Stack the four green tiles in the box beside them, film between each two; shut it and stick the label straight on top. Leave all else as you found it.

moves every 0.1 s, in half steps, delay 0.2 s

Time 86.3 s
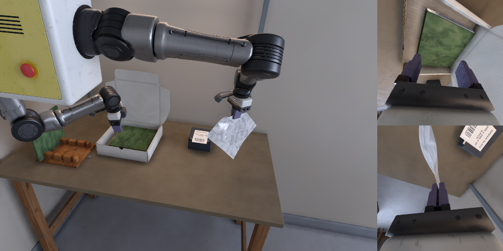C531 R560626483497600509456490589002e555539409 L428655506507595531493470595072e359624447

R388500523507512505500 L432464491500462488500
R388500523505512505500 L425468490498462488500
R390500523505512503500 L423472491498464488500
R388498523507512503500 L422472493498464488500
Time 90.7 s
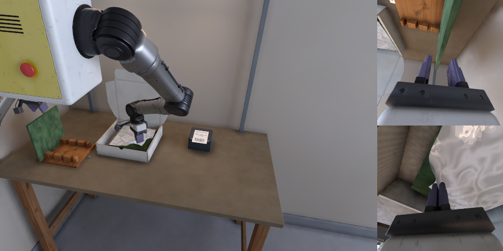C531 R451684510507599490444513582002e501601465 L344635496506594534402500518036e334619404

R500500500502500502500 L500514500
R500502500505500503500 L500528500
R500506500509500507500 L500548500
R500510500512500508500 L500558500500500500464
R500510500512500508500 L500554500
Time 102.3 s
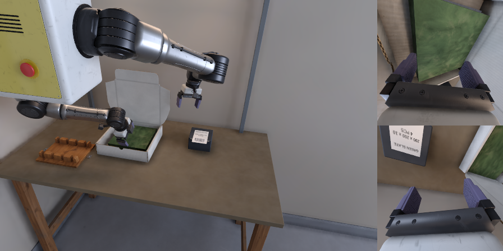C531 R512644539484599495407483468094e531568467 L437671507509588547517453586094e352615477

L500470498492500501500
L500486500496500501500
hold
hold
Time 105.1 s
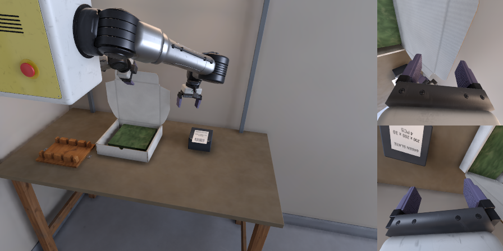C531 R512644539484599495407483468094e531568467 L442603537514567573512425565074e357595503

L500496502
hold
hold
L501506508e497494505
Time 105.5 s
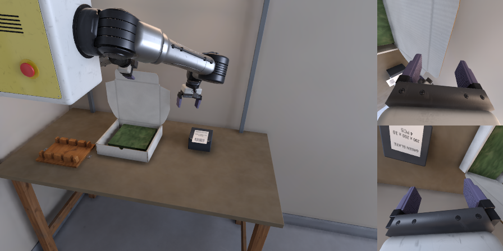C531 R512644539484599495407483468094e531568467 L443599540514564575512423563074e358593504

L503512516
L505524532
L509534543
L511540551
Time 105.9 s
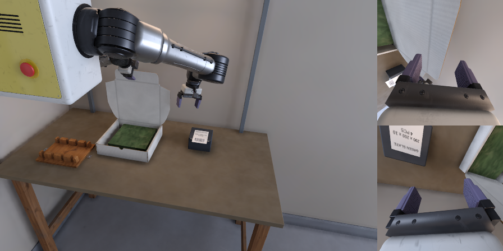C531 R511644539484599495407483468094e531568467 L443600542514564575512423563074e358593505

L511538551502500500470
L506534537508500499500
L504526522516500497500
L501520506521502494500
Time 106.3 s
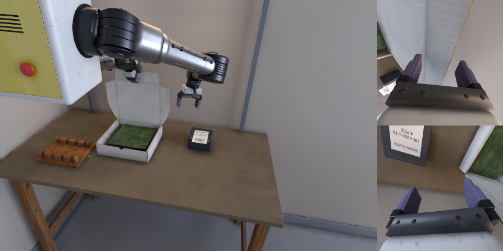C531 R512644539484599495407483468094e531568467 L445609553514563577512422562074e359593505

L502514500525502494460
L500512500528500495460
L501516504528500495463
L501530506528500495500
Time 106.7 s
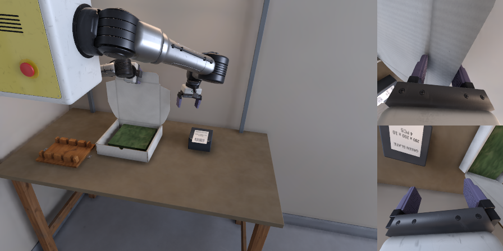C531 R511644539484599495407483468094e531567467 L445611554517547587509412546044e357595503

L501540504528500495500
L502528510530500495500
R500498500 L503514516532500495500
L503510516535500494500e510502496
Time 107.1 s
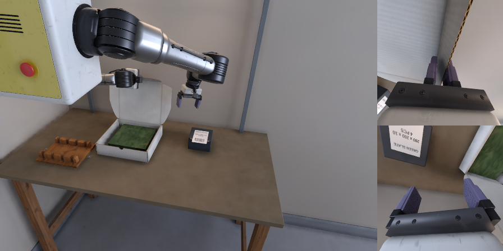C531 R511645538484598494407483468094e531568467 L446616556518527595505404526016e357598500

L502508512535500494500e514502498
L502506512535500492500e517502495
L502506510535500492500e521502494
L499506496530500495500
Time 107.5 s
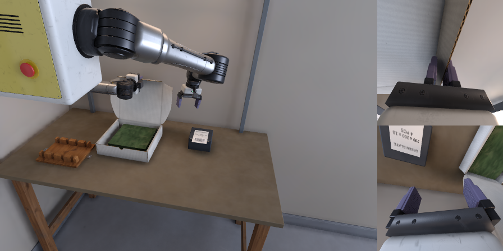C531 R511644539484599495407483468094e531568467 L446617559519501598500400501016e359598499

L496504476522500496540
L489502449510498498540
L485500425500498500540
L483500412496500501540
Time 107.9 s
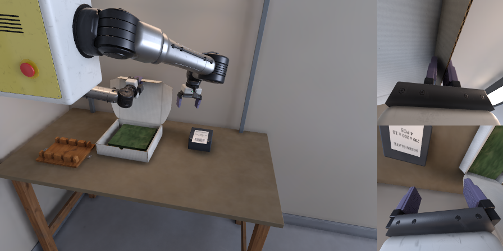C531 R511644539484599495407483468094e531568467 L446617557519485597497401485016e361599498

L483500412494500501540e470522479
L485498421496500501540
L487496435496498501540
L490498455496498501539
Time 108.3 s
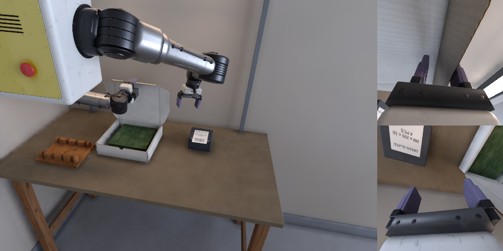C531 R511644539484598494407483468094e531568467 L442617537519488597498401488055e353605493

L493500473
L496500488
hold
hold
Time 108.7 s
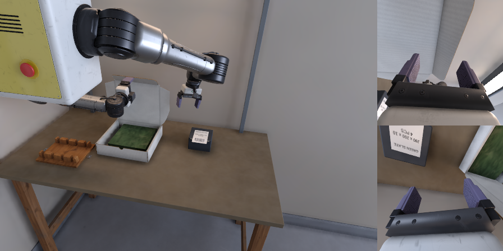C531 R511644539484598495407483468094e531568467 L441616530519490598498401490091e352607490

hold
L494502501496498499500
L486506500489496496500
L472512501481492493500
L460516503474490490500
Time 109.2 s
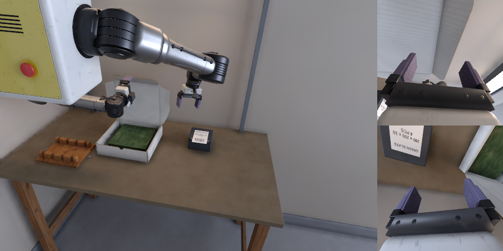C531 R511644539484599495407483468094e531568467 L440617530518492598498400492094e351608489

L452518504468488489500e468508489
L450520502465486488500e466508490
L450520502465486488500
L449520500465486488500
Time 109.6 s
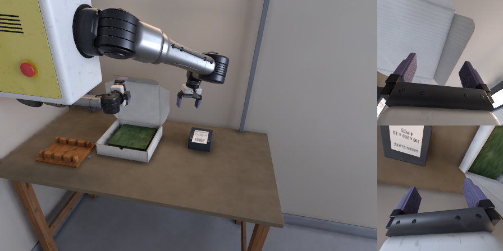C531 R511644539484598495407483468094e531568467 L431620531510511599490401512094e344610487

L449520500466486490500
L451520500466486490500
L452520502468486489500
L453520500467486487500
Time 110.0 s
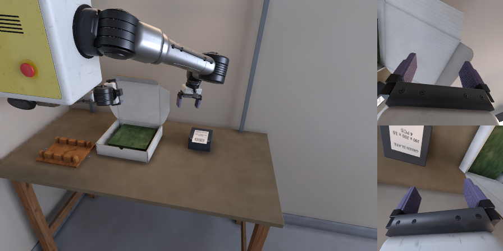C531 R511644539484598495407483468094e531568467 L421624531502535594480408535094e337612483

L451520500465486488500e468500489
L451518498465486488500e468498491
L451518500466486490500
L453520498466486490500
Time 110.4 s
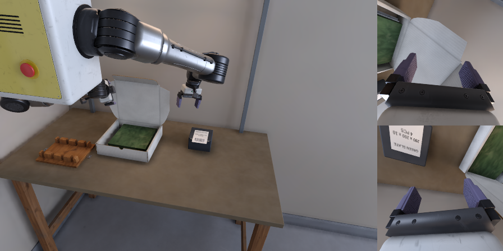C531 R511644539484598495407483468094e531568467 L412628531498554584469420551094e332612481

L453518498466486490500
L453518498467486487500
L453518498467486487500
L453518500466486490500
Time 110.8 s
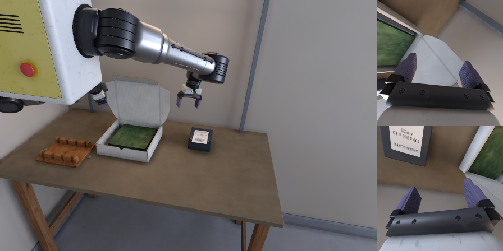C531 R511644539484599495407483468094e531568467 L400632530495576565455440567094e325612477

L457518511466488490500
L462518525465488488500
L466516538465486488500
L468516550466486490500
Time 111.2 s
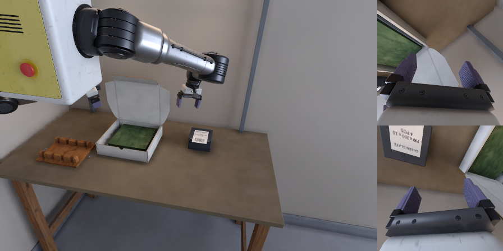C531 R511644538484598494407483468094e531568467 L392636531497588547446459573094e321612476

L472516564466486490500
L475516569465486488500
L476516573467486487500
R498500502 L476516573468486489500
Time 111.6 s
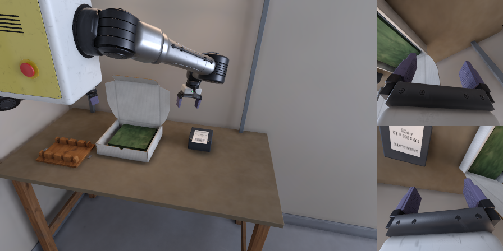C531 R511644539484599495407483468094e531568467 L385640541501597522436484575094e322610481

R496504515 L482516574470488491500
R493510530 L490516575474490490500
R483516543 L504518574481492493500
R474518549 L518520568487494496500
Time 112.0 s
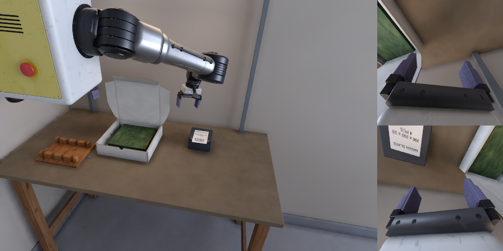C531 R511645541484598495407483468094e529569469 L380644558510599497427510568094e331602494

R464512539 L536518547
R461506521 L545514525
R473504507 L541508505
R486502502 L530504497
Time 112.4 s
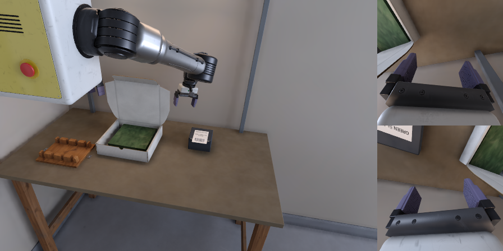C531 R505648549483598494407483468094e520571477 L385647570513598489426518565094e343595503

R494500501 L516500497
L506500499500500500500
hold
hold
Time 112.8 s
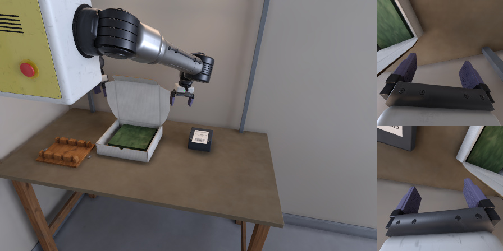C531 R502648550484599494407483468094e519571477 L391648570513599489426517565094e346595504

hold
hold
hold
R502500498
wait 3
R499500492 L499500492
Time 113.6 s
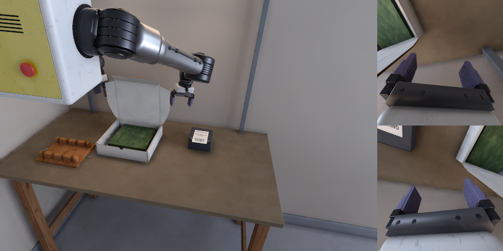C531 R502648549484599495407483468094e520571477 L391648570513598489426517565094e346595504

R497500482 L497502482
R494502465e528494475 L494504465
R490504451e537492465 L492506451
R488506443 L490508441
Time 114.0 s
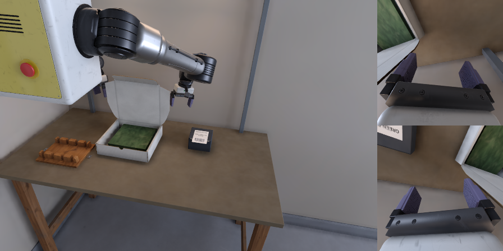C531 R501648546484599495407483468094e523571474 L390648567513599489426517565094e343598501

R486510441498500502500 L492512439498500498500
R482516442499500504500 L496516440497500496500
R479520445497500507500 L502520441495500495500
R473522448497500507500 L508524442495500495500
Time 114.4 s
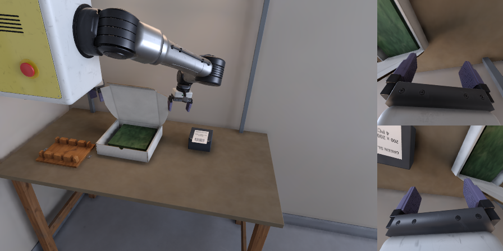C531 R499650534483598494407482468093e530571466 L388650555514598488426518564093e336605492

R465524451497502509500 L517526442495498493500
R458526454498506511500 L525528443492494491500
R457524459496510511500 L529526444492488491500
R461518460496520511500 L526518449495478493500
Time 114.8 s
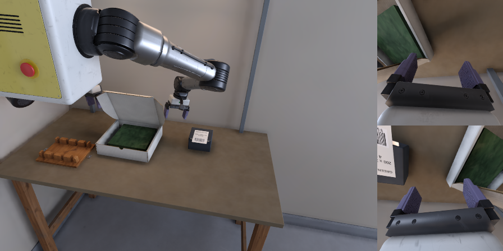C531 R493656524479597494407478470093e532574460 L389656543518597485425523562093e334611484

R463512462497530509500e512506476 L522512450495468493500
R465512461499536508500 L522512450495462493500
R463514462499536508500 L522514452497462492500
R465518463499532506500 L517520457499468494500
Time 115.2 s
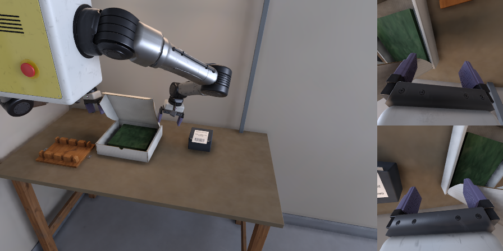C531 R486659516473596498404472490093e534576455 L393659534525596487415528545093e334616473

R470526465499526506500 L511528458497476496500
R478538467499516504500 L506540461497486496500
R486548468500508502500 L502550465500494498500
R491556473 L497556470500498498500
